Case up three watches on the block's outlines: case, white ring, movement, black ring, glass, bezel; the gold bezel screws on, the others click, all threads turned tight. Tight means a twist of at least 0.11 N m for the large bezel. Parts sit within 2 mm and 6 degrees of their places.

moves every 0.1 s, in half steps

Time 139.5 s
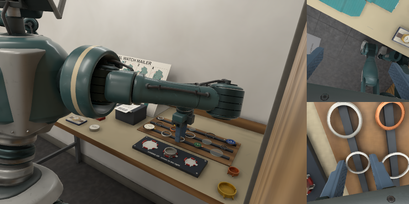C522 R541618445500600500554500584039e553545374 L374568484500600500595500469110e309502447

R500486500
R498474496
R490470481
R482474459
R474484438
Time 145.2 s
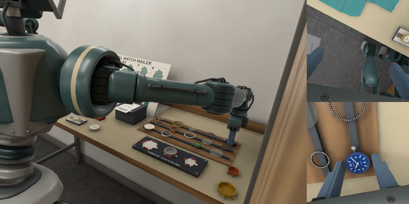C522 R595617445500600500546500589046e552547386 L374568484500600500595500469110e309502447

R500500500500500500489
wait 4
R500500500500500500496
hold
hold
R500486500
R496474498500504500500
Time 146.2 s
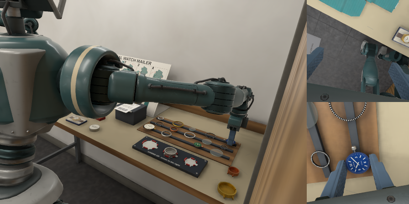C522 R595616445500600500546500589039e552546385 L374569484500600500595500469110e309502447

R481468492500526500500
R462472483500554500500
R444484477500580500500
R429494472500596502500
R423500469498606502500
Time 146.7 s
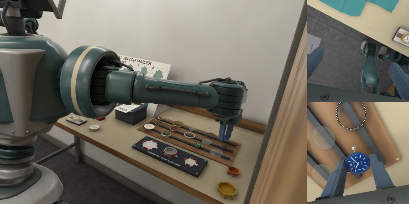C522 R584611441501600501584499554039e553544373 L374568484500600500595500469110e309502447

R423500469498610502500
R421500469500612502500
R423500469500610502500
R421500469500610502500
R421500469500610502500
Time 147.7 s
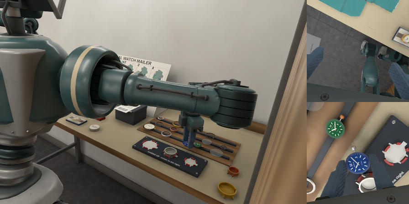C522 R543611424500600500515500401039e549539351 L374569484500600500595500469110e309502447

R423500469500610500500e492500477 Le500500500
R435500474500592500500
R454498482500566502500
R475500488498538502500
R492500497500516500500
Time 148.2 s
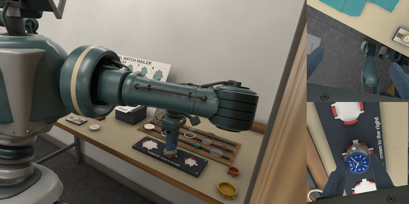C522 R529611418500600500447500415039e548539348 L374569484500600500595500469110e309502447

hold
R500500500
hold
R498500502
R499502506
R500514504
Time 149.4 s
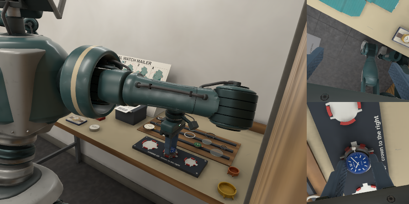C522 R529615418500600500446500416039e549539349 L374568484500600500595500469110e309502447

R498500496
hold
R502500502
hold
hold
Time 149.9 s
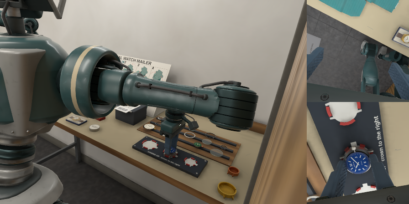C522 R529615418500600500446500416039e548539349 L374568484500600500595500469110e309502447

hold
R498500502
R498500504
R500500502
R500498498
hold
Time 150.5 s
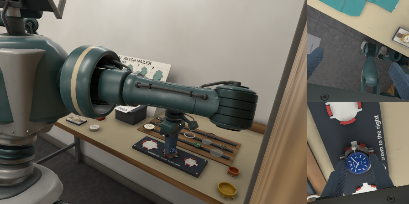C522 R528614419500600500446500416039e549539349 L374568484500600500595500469110e309502447

R500500498
hold
hold
R500500500500500500510
R500500500500500500507
hold
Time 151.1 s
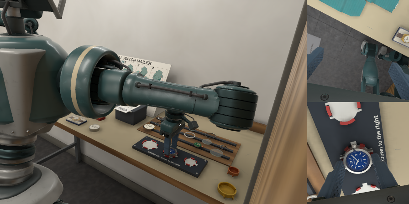C522 R528615418500600500446500416046e549539349 L374568484500600500595500469110e309502447

hold
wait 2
R500486500
R498474504500496500500
R496474526500480500500
R491484555500458500500
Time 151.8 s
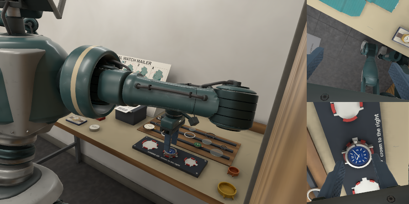C522 R528611420500600500451500413046e549539350 L374568484500600500595500469110e309502447

R487494583500438500500
R483498600500424500500
R482500606500418500500e513516617
R482500608500416500500e504510614
R482500608502416500500e494506613
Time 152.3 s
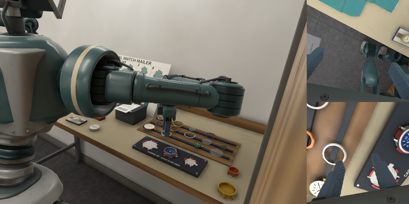C522 R525610443500600500508500400046e553544378 L374568484500600500595500469110e309502447

R480502608502414500500e487508606
R482500606502416500500
R484500606500418500500
R486510586500434500500
R489518561502452500500
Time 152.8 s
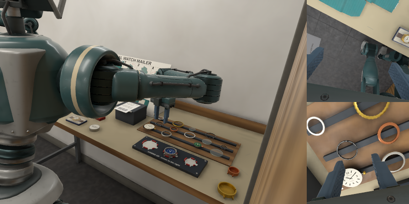C522 R519610473500600499577500436046e547546404 L374569484500600500595500469110e309502447

R495514533502472500500
hold
hold
hold
hold
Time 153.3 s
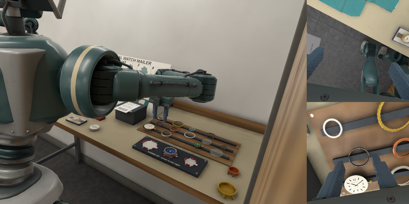C522 R519612477500600500584500446046e546547408 L374568484500600500595500469110e309502447

R502514496
R501526494
R502528496
R502520500
R500514500
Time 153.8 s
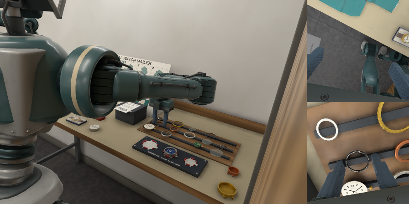C522 R519617476500600500584500446046e546549407 L374568484500600500595500469110e309502447

R500510500
hold
hold
R500506500500500500489
hold
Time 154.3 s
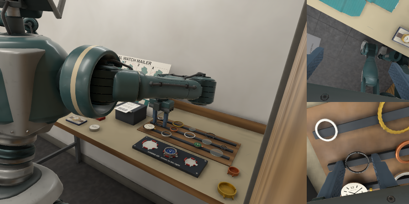C522 R519618476500600500584500446042e545549407 L374568484500600500595500469110e309502447

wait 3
R500506498500500500495
hold
hold
R500492498
R501478494
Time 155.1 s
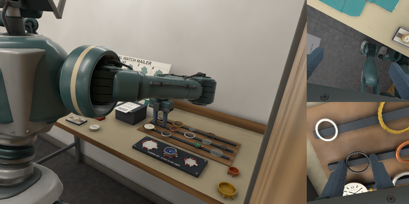C522 R519618476500600500584500446039e546549407 L374569484500600500595500469110e309502447

R506468475
R509470447
R513480421e528478427
R517492402
R518498394498500502500
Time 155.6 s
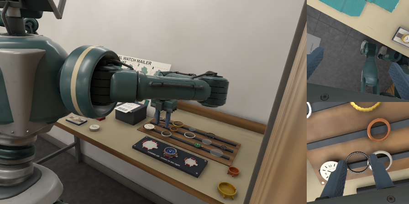C522 R522611461501600501584500446039e551545392 L374569484500600500595500469110e309502447

R518500392
R516500392
R518500390
R518500394
R519500398
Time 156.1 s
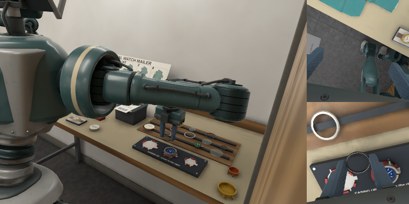C522 R526611432500600500584500446039e552542363 L374568484500600500595500469110e309502447

R514500416
R511500439
R505502467
hold
hold
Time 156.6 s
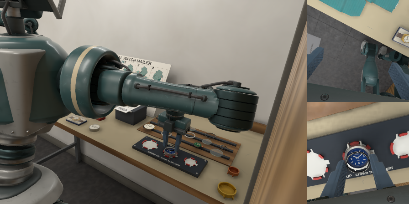C522 R529612418500600500584500446039e548539348 L374568484500600500595500469110e309502447

hold
hold
R500510500
R500520500
R500518500
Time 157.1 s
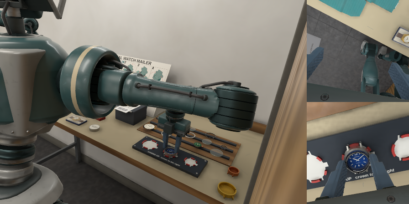C522 R529614418500600500584500446039e548539349 L374568484500600500595500469110e309502447

hold
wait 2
R498500500
R496500500
R498500500
R502500500
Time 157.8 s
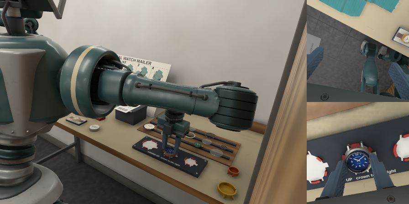C522 R528614418500600500584500446039e549539349 L374568484500600500595500469110e309502447

hold
hold
hold
R500500500500500500510
R500500500500500500507
hold
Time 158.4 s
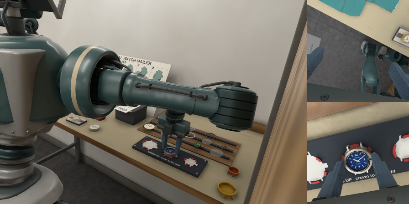C522 R529614418500600500584500446046e549539349 L374568484500600500595500469110e309502447

hold
hold
hold
R500486500
R504474502
R523476514
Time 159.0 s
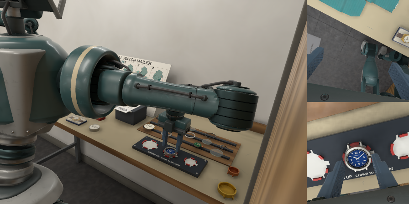C522 R529611419500600500584500446046e548539348 L374568484500600500595500469110e309502447

R547488528
R572496544
R587498552
R594500558
R594500558
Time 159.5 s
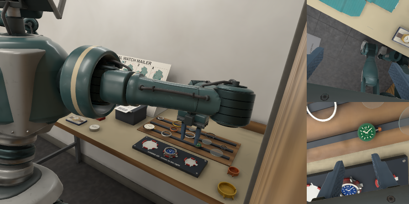C522 R550610431499600500584501446046e551541356 L374568484500600500595500469110e309502447

R596500558
R591502554502500498500
R574510543e509504553
R555518533
R532512517
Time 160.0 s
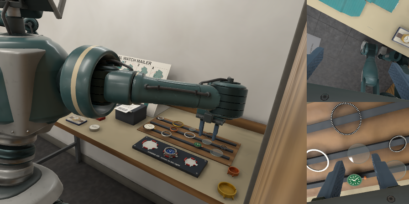C522 R569612443499600500584501446046e553543370 L374568484500600500595500469110e309502447

R510506503
hold
hold
R500514502
R500526502
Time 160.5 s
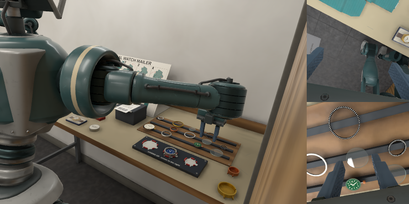C522 R569614443500600500584500446046e553543371 L374568484500600500595500469110e309502447

R498528502
R500520500
R500514500
R500508500
hold
hold
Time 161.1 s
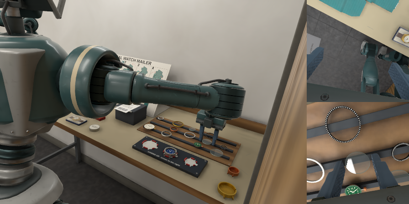C522 R569618443500600500584500446046e553544372 L374568484500600500595500469110e309502447

R500506500500500500489
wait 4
R500506498498500500496
hold
hold
R500494498
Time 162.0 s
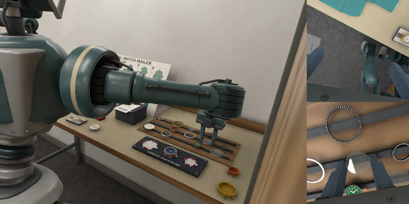C522 R569618443500600500584500446039e553544372 L374569484500600500595500469110e309502447

R496480496
R477470488
R453472472
R430484456500500502500
R415494447
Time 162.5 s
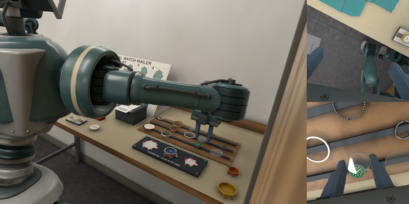C522 R561612438501600500584500446039e552542365 L374568484500600500595500469110e309502447

R407500444
R405500444
R405500444
R409500444
R425502453
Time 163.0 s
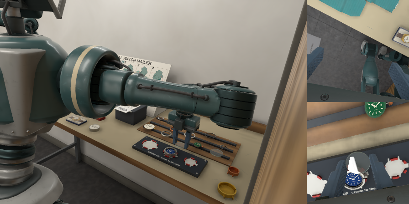C522 R536612423500600500584500446039e549540351 L374568484500600500595500469110e309502447

R445506467
R470510483
R489514495
hold
hold
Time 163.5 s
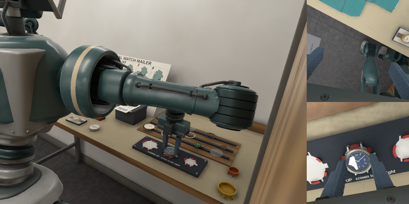C522 R529614419500600500584500446039e549539349 L374568484500600500595500469110e309502447

hold
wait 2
R500500500500500500510
R500500500500500500507
hold
hold
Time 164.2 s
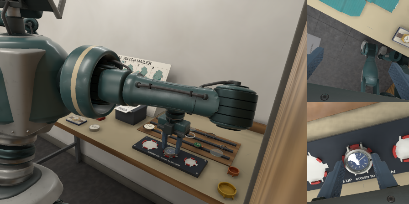C522 R529614419500600500584500446046e549539349 L374568484500600500595500469110e309502447

hold
hold
R500488500
R500476504500500500503
R498476526
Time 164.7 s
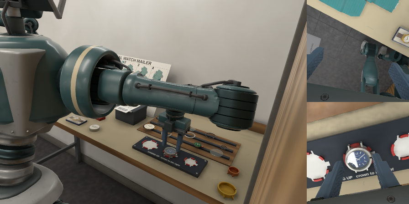C522 R529611419500600500584500446049e548539349 L374568484500600500595500469110e309502447

R495484555500500500503
R493494583
R493498599
R492500609e514514613
R491502605e504508610
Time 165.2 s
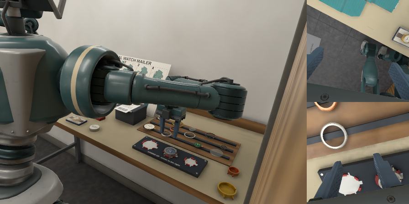C522 R527610443500600500584500446052e553543371 L374568484500600500595500469110e309502447

R494508589
R494518563
R497516532
hold
hold
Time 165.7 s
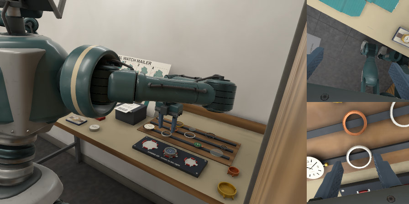C522 R526612454500600500584500446052e552545385 L374569484500600500595500469110e309502447

hold
R502512498
R504524498
R502526498
R500520498
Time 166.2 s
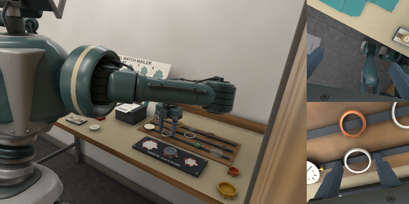C522 R526617454500600500584500446052e552546385 L374568484500600500595500469110e309502447

R500512500
R502508500
R500506500
R500504500500500500490
hold
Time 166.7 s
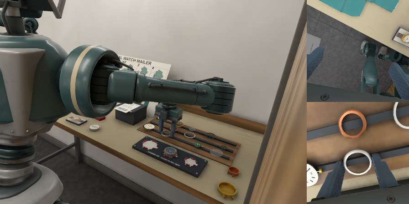C522 R526618454500600500584500446047e552547385 L374568484500600500595500469110e309502447

hold
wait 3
R500490500
R502478496
R502470474
R503472445
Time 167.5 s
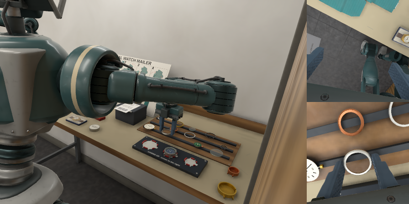C522 R527614452500600500584500446046e552546383 L374569484500600500595500469110e309502447

R507482419
R507494401
R506500393
R505500395
R504500411
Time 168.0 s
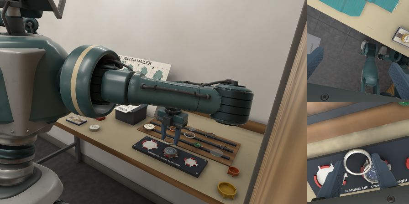C522 R528612427500600500584500446046e551541357 L374568484500600500595500469110e309502447

R504500437
R503506468
R501512490
R500512500
hold
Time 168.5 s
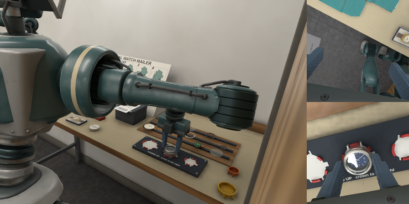C522 R529614418500600500584500446046e548539349 L374569484500600500595500469110e309502447

R500500500
hold
hold
R498500496
R497500494
R500500498
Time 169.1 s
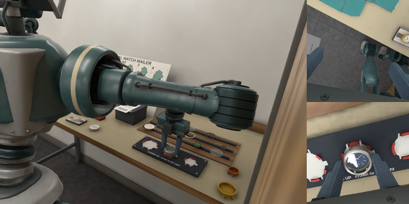C522 R528614418500600500584500446046e548539348 L374568484500600500595500469110e309502447

R502500504
hold
hold
hold
R500500502
hold
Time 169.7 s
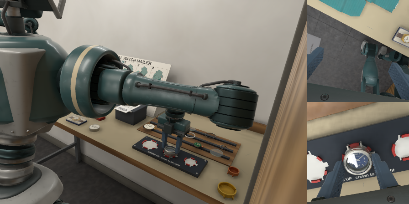C522 R529614419500600500584500446046e548539349 L374568484500600500595500469110e309502447

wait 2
R500502500
R500504500
R500506500
hold
R500502500
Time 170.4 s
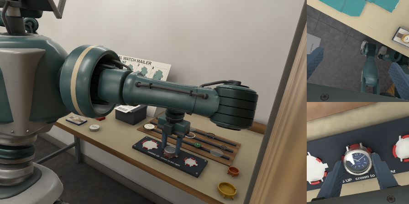C522 R529614419500600500584500446046e549539349 L374568484500600500595500469110e309502447

hold
hold
R500502500500500500510
R500502500500500500507
hold
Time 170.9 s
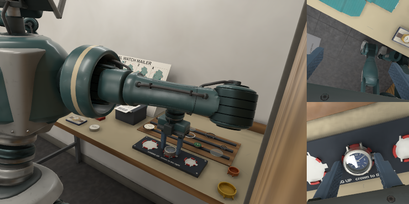C522 R529615419500600500584500446053e549539349 L374569484500600500595500469110e309502447

hold
R500494500
R502486500
R502484500
hold
